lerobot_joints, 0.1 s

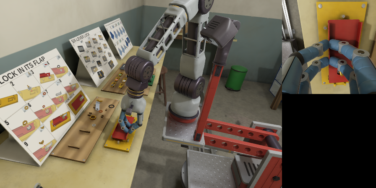R joints -58 9 123 -3 43 59, 556 361 46, 7 5 -100, 100 1 7, 0, tips 18 -5 146, 18 6 146, -18 6 146, -18 -5 145. Torso joints 245. Base. Camera 440 942 539, 12 -86 -49, -98 -19 8
{"j1.pos": -57.7, "j2.pos": 9.1, "j3.pos": 123.0, "j4.pos": -2.5, "j5.pos": 43.5, "j6.pos": 58.7, "grip.pos": 0, "thumb_x.pos": 18.4, "thumb_y.pos": -4.9, "thumb_z.pos": 145.8, "index_x.pos": 18.4, "index_y.pos": 6.4, "index_z.pos": 146.2, "middle_x.pos": -18.4, "middle_y.pos": 5.9, "middle_z.pos": 145.7, "ring_x.pos": -18.4, "ring_y.pos": -5.4, "ring_z.pos": 145.4, "t1.pos": 245.1, "forward.pos": 0.0, "left.pos": 0.0, "turn_left.pos": 0.0}

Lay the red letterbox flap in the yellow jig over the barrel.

{"j1.pos": -57.8, "j2.pos": 9.5, "j3.pos": 123.4, "j4.pos": -2.6, "j5.pos": 42.5, "j6.pos": 58.8, "grip.pos": 0, "thumb_x.pos": 18.4, "thumb_y.pos": 20.3, "thumb_z.pos": 129.7, "index_x.pos": 18.4, "index_y.pos": -30.7, "index_z.pos": 120.0, "middle_x.pos": -18.4, "middle_y.pos": -29.1, "middle_z.pos": 121.7, "ring_x.pos": -18.4, "ring_y.pos": 27.9, "ring_z.pos": 121.1, "t1.pos": 245.1, "forward.pos": 0.0, "left.pos": -0.2, "turn_left.pos": 0.0}
